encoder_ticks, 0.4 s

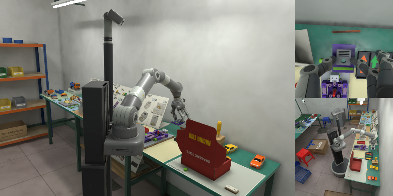R joints -70 57 -16 61 -6 64 85, 438 657 932, 14 11 -98, 69 -73 2, 40, tips 0 -34 176, 30 101 174, 0 29 178, -30 106 171. Torso joints 776. Base. Camera 200 -1150 1558, -2 97 -24, 100 3 3
1257,2696,1869,2737,1976,2774,3019,40,0,-34,176,30,101,174,0,29,178,-30,106,171,776,0,0,2048

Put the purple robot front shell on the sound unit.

1255,2675,1863,2720,1958,2822,3004,25,0,-22,173,30,94,177,0,11,173,-30,99,174,776,0,0,2048
